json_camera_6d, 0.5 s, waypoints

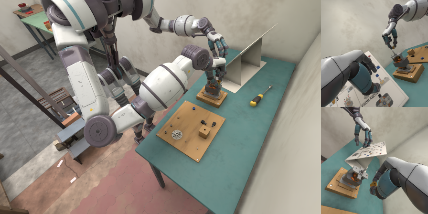R 291 -131 762, 41 65 64, 71 -67 23, 5, tips 22 40 153, 24 77 154, 9 56 79. L 374 -323 964, 31 93 21, -19 -15 97, 40, tips 21 -28 153, 30 -89 155, 6 -89 154. Base. Camera 1524, -12 -64 -76
{"right": {"position": [0.291, -0.131, 0.762], "rotation": [-0.577, -0.355, 0.736, 0.708, -0.667, 0.233], "gripper": 0.005, "thumb": [0.022, 0.040, 0.153], "index": [0.024, 0.077, 0.154], "middle": [0.009, 0.056, 0.079]}, "left": {"position": [0.374, -0.323, 0.964], "rotation": [-0.930, 0.343, -0.131, -0.192, -0.150, 0.970], "gripper": 0.040, "thumb": [0.021, -0.028, 0.153], "index": [0.030, -0.089, 0.155], "middle": [0.006, -0.089, 0.154]}, "base": [0.000, 0.000, 0.000]}

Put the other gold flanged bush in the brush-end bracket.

{"right": {"position": [0.294, -0.197, 0.792], "rotation": [-0.729, -0.283, 0.623, 0.627, -0.640, 0.443], "gripper": 0.000, "thumb": [0.023, 0.052, 0.149], "index": [0.026, 0.064, 0.150], "middle": [0.009, 0.056, 0.079]}, "left": {"position": [0.374, -0.323, 0.964], "rotation": [-0.930, 0.342, -0.131, -0.192, -0.149, 0.970], "gripper": 0.041, "thumb": [0.022, -0.027, 0.153], "index": [0.030, -0.088, 0.154], "middle": [0.005, -0.089, 0.154]}, "base": [0.000, 0.000, 0.000]}
